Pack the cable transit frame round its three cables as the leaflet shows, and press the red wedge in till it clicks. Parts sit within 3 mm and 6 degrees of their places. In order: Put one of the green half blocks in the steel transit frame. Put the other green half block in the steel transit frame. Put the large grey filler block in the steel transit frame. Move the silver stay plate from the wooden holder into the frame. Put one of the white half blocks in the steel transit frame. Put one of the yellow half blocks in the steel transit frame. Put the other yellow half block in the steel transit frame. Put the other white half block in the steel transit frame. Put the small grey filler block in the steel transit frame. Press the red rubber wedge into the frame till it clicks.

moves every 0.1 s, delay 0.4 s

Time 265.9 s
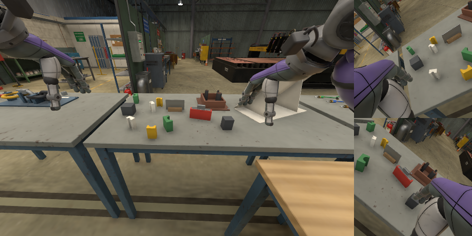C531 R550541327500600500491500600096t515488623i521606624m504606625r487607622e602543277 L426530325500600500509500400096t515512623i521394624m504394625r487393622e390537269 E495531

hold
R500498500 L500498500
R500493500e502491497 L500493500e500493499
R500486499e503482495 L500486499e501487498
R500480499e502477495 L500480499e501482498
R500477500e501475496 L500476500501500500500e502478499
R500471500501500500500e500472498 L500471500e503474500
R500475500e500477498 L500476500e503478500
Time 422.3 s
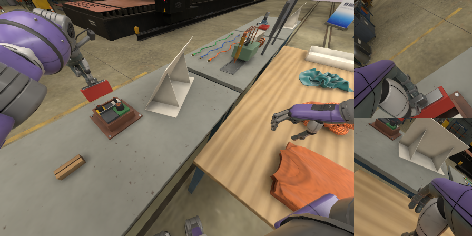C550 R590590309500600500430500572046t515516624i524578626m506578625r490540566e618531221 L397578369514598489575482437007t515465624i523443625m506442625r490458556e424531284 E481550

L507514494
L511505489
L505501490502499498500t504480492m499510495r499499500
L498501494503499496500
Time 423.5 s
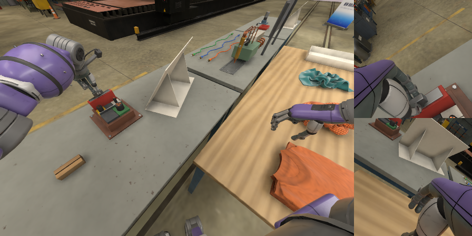C550 R590590309500600500430500572046t515516624i524578626m506578625r490540566e618531221 L399592365512599493577486437007t516465624i523443625m506443625r489457556e411545277 E481550

hold
hold
L500507500502500502500
L501515500503500503500
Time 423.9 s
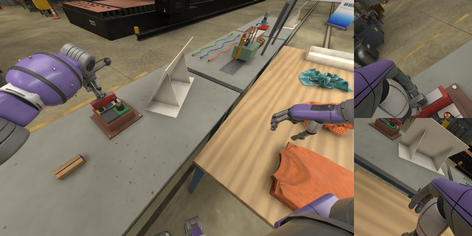C550 R590590309500600500430500572046t515516624i524578626m506578625r490540566e618531221 L401595365504600498577495437007t515465624i523443625m506443625r489457556e409547275 E481550

L500520499502500502500
L500517500
L500514500
L500514500
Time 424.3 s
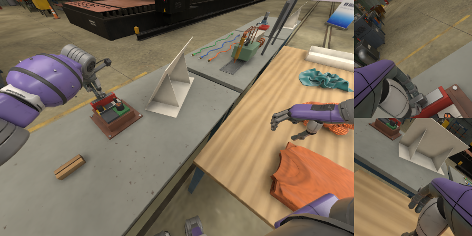C550 R590590309500600500430500572046t515516624i524578626m506578625r490540566e618531221 L400597365502600500577498437007t515465624i523443625m506443625r489457556e408549274 E481550

L499513501
L499516500i499508497m500508497
L499518500t502479493i499509497
L499518500
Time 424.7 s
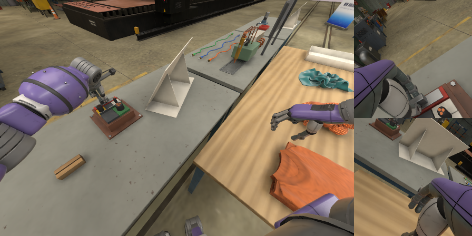C550 R590590309500600500430500572046t515516624i524578626m506578625r490540566e617531222 L400603366501600502577500437006t515466624i523444625m506444624r489457556e409552274 E481550

hold
L500515500
L500509500
L500502499
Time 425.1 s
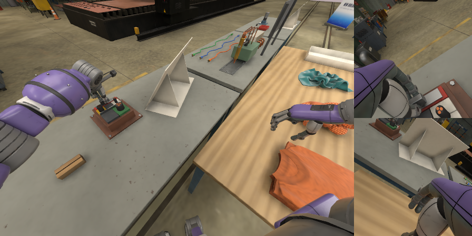C550 R590590309500600500430500572046t515516624i524578626m506578625r490540566e617531222 L400604366501600502577501437006t514467624i524446625m506445623r489457556e409553275 E481550

L501497499
L502493498
L502493498
Lt502480492i497511495m499510495
hold
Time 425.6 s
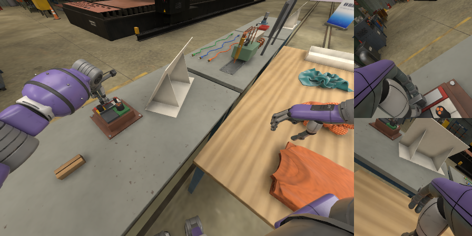C550 R590590309500600500430500572046t515516624i524578626m506578625r490540566e618531221 L401604365501600501577500437007t515466624i524445625m506445624r489457556e409552274 E481550

hold
L501495500t501490497i499506498m499506497
Lt500500501i501500500m501500500
Lt500501500i501499500m500499500
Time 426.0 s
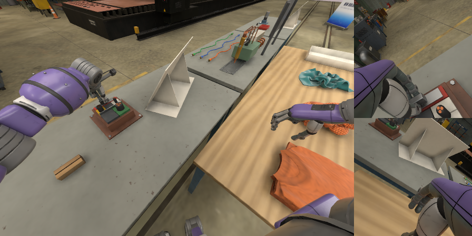C550 R590589309500600500430500572046t515516624i524578626m506578625r490540566e618531221 L401603364501600501577500437007t515465624i523443625m506443625r489457556e408552273 E481550

Lt500501500i500498500m500499500
Lt500502499m500498499
Lt500503500i499498500m500498500
Lt500508500i500492500m500492500r500501504
Lt500508500i500490500m500491500r500501505
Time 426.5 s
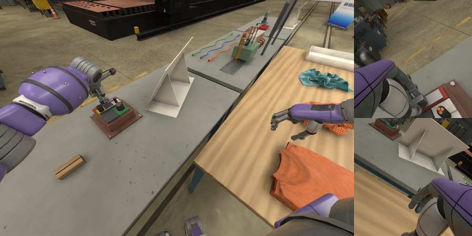C550 R590590309500600500430500572046t515516624i524578626m506578625r490540566e618531221 L401602365501600501577500437011t515467625i525441626m507441626r489457556e408552273 E481550

Lr500501505
Lr501501505
Lr501501504
Lr500501504
